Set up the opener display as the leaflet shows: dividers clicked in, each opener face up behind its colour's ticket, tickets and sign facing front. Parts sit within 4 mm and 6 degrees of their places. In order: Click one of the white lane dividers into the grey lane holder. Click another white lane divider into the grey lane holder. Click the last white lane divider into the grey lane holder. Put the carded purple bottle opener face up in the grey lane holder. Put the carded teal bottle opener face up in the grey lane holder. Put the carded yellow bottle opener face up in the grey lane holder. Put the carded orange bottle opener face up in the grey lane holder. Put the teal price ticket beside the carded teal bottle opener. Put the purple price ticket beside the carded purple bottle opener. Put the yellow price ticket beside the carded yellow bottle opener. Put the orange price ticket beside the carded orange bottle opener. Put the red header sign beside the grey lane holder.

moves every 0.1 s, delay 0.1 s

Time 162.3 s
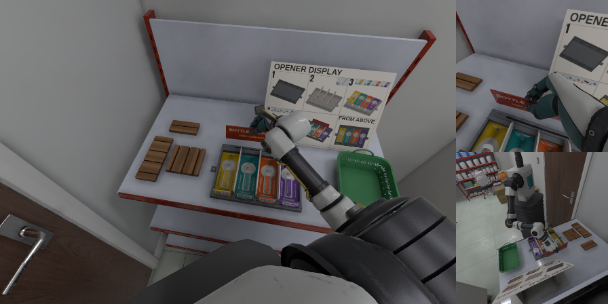C553 R525646384451586515522495598000t515539624i524551625m506552624r490543556l478542551e580615278 E473553

R512501490t502512496i498494498m500495498
hold
Ri498493497
Rm499495497
hold
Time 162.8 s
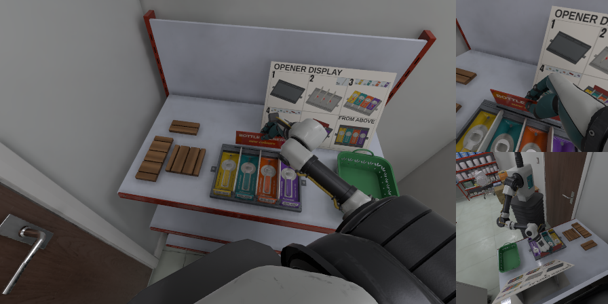C553 R530647380452586515521495598000t515539624i524551625m507553625r490543556l478542551e586611277 E473553

hold
hold
R499499500
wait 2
R498500500500501499500
R498501498499502499500
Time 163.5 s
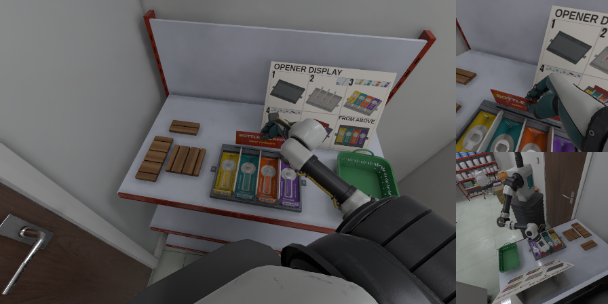C553 R530647380452586515522495597000t515539624i523552625m506553625r490543556l478542551e585612277 E473553

R498502496499502498500
R498502495498502498500
R498502495
R498501496499501499500
R499502497499501499500
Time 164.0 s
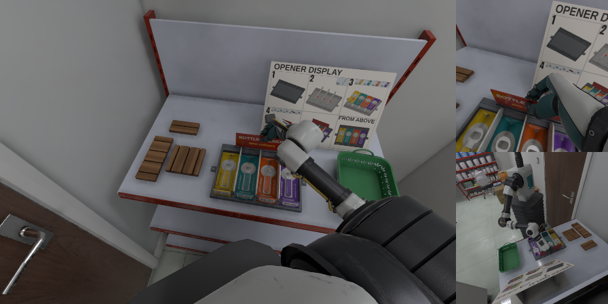C553 R530648379454588514524497597000t515539624i523552625m506553625r490543556l478542551e583614276 E473553

R498502499
R498502500
R498502501
R498502501
R498502501
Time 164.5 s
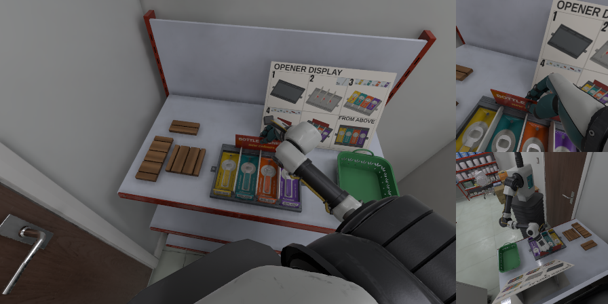C553 R529650378455588514525497597000t515539624i523552625m506553625r490543556l478542551e581615275 E473553

R498501501
R497501500
R498501500
R499502499
R500503499501500501500
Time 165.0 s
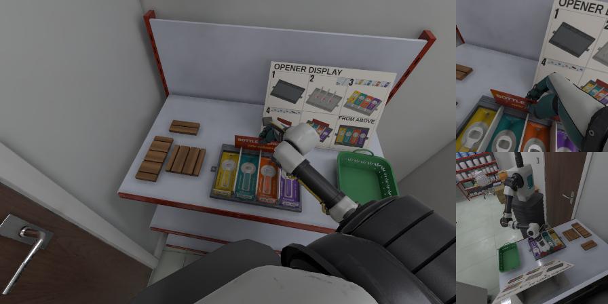C553 R529651379455588514525497597000t515539624i523552625m506553625r490543556l478542551e579616275 E473553

R500504499
R501505499500500502500
R501505499
R500504500
R499502500
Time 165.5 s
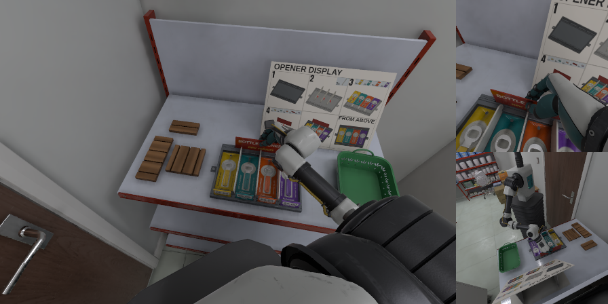C553 R530654378453587514525498597000t515539624i523552625m506553624r490543556l478542551e580616274 E473553

Rt501513495i499492497
R499499500t501516494i498491496m500494497
hold
hold
hold
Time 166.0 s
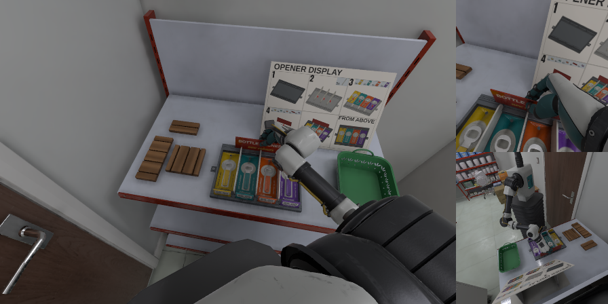C553 R530654379453587514525498597000t515539624i524551625m507553624r490543556l478542551e580616274 E473553

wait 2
R499498499t501508497i499496498m499497498
Rt501500500i500499500m500499500
R499497500t500498500i500502500m500502500
Rt500496500i500504500m501504500
R498497500t500492500i500511500m500509500r500499502l500499501
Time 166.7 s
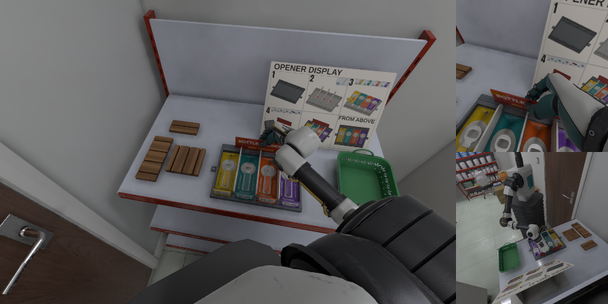C553 R530654378453587514525498597002t515537624i524553625m507554625r490543556l478542551e580616274 E473553

Rm500509500r500497503l501497503
Rt500496500r500498506l500499504
Ri500502500r500499504l500499503
Rm500500501r500500503l500499506
R499496500r500500502
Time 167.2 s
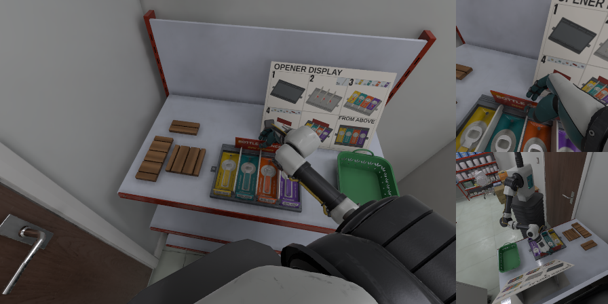C553 R529653378453587514525498597018t515530624i524563625m507564625r490540561l478540554e580616274 E473553

R499489499r500500502l501500504
R497479497501500500500t500488501i500513500m499513500r500500502
R492468493503501500500t500476501i500523500m499525500r500500502
R486462486505502499500t500476500i500523500r500500502
R481460479506503499500m500514500r500500502
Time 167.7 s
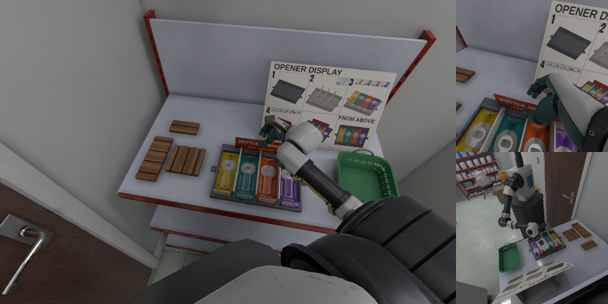C553 R528646377453587516526496597041t515519625i524575626m506576626r490540564l479539560e583614274 E473553

R481465478506504500500
R486475483505504501500i500502500
R493486491503502501500
R497494497
hold
